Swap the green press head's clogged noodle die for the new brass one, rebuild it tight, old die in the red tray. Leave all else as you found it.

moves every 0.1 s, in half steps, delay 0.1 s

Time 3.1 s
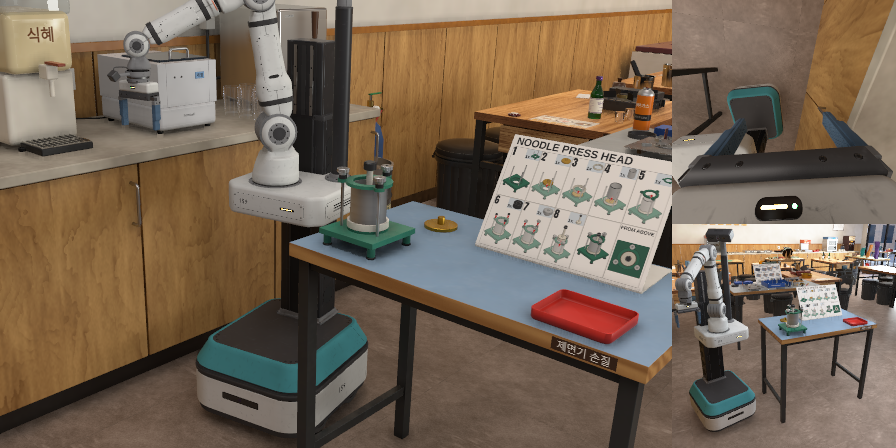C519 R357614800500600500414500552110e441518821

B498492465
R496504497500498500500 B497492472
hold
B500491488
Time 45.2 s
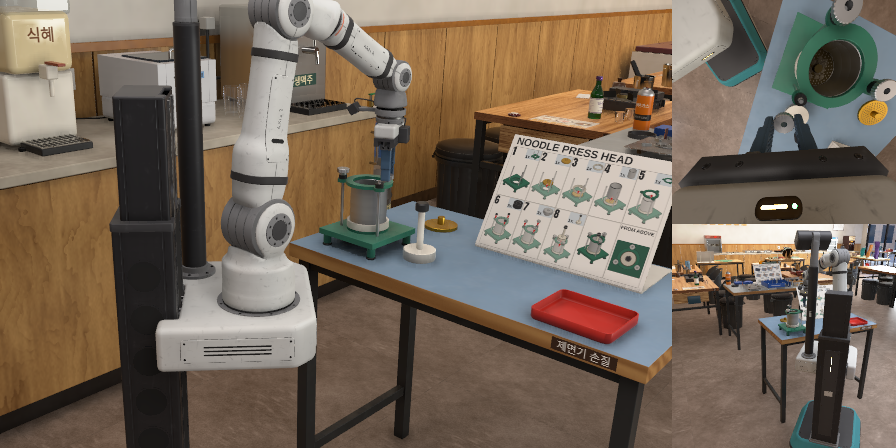C519 R530616676500600500545500589029e473518613

R513580468498608499500
R513586468498608499500
R515590466500608500500
R515590466500608500500
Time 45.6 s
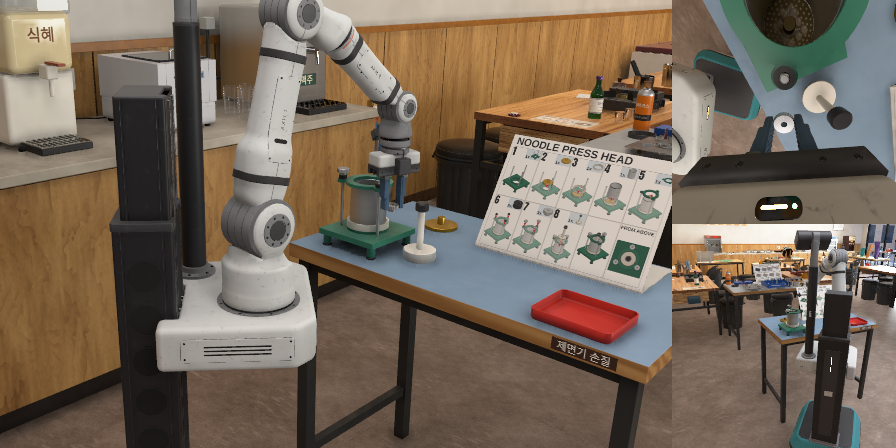C519 R533634669500600500595500532029e479519618

R515592466500608500500
R512592469498602499500
R510584475498578499500
R505572486500548500500
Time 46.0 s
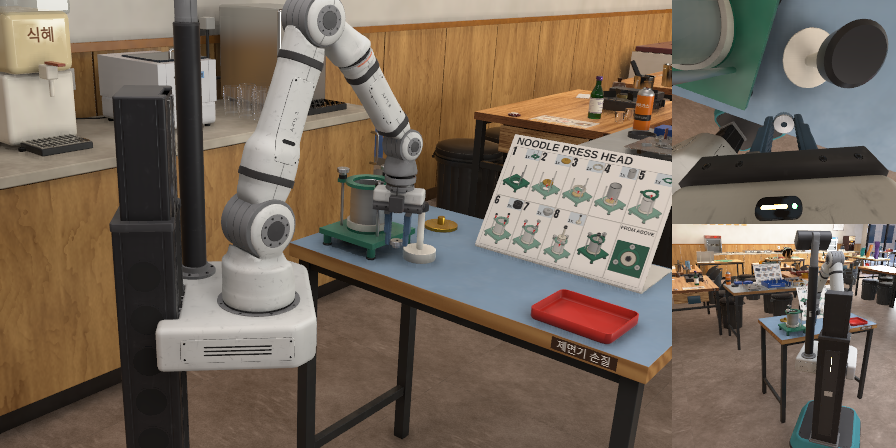C519 R536651663500600500595500469029e487522623

R502552494500522500500
R501534498501506498515
R500516500
R498506499500500500500
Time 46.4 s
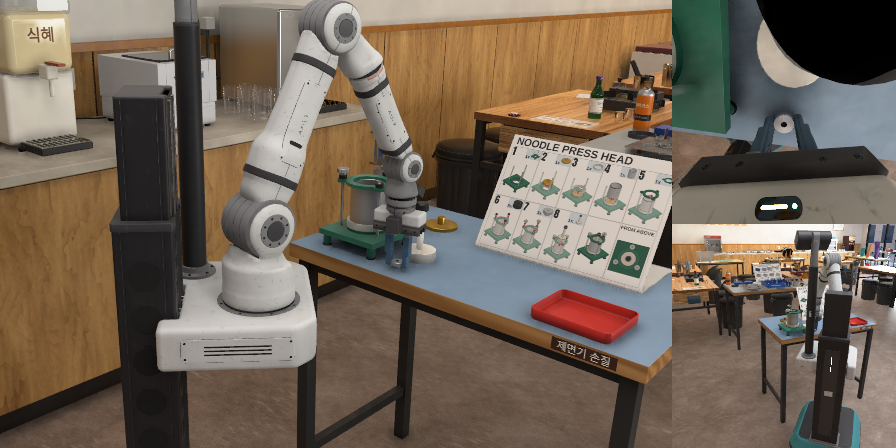C519 R536661662500600500589500455032e495526628

R500500500
hold
hold
hold
R500466503500504500500
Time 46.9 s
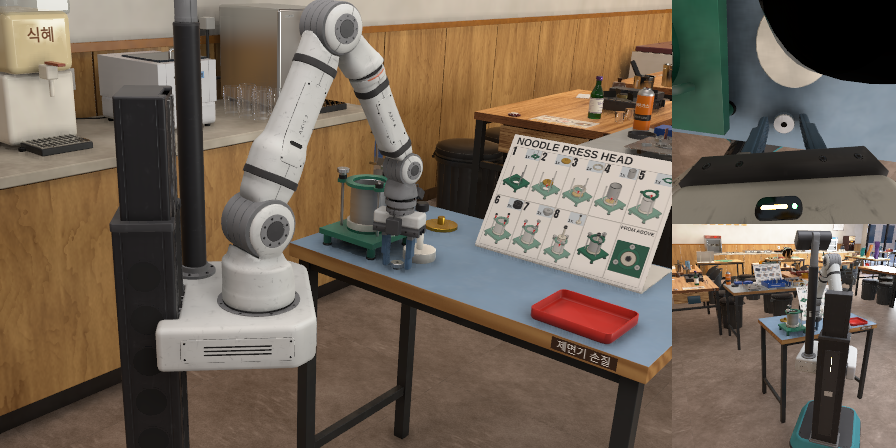C519 R537661662500600500589500455044e496526628

R500432507500510500500
R498402513500522500500
R498392520500534500500
R497386528500546500500
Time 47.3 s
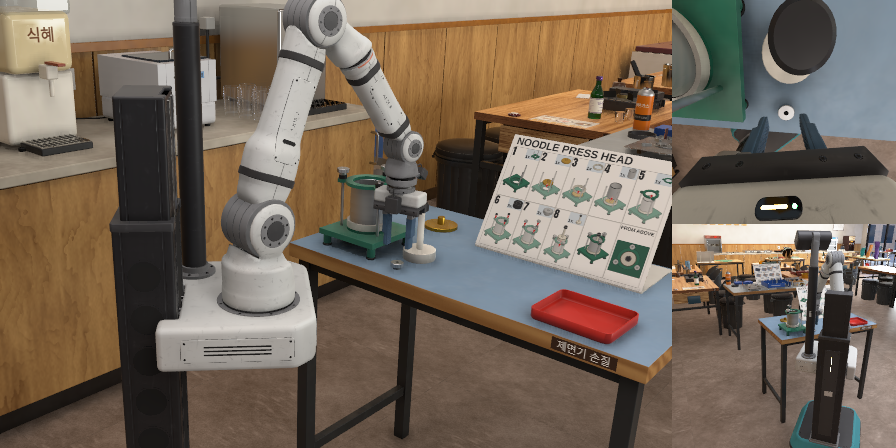C519 R536646664500600500584500446044e488522623

R497386532500554500500
R497388538499564502500
R497394545499574502500
R494420555500592500500
